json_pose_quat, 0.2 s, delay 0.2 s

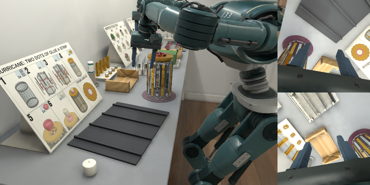R 446 -337 258, 1 1 -100, -89 46 -1, 60. L 428 100 212, 12 -14 -98, 99 12 10, 60. Base. Camera 397 949 459, 5 -92 -40, -100 -5 0
{"right": {"position": [0.446, -0.337, 0.258], "rotation": [0.006, -0.519, 0.855, 0.000], "gripper": 0.060}, "left": {"position": [0.428, 0.100, 0.212], "rotation": [0.093, 0.665, 0.741, -0.013], "gripper": 0.060}, "base": [0.000, 0.000, 0.000]}

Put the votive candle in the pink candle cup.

{"right": {"rotation": [0.006, -0.519, 0.855, -0.001]}, "left": {"position": [0.469, 0.201, 0.190], "rotation": [0.104, 0.671, 0.734, -0.014]}}
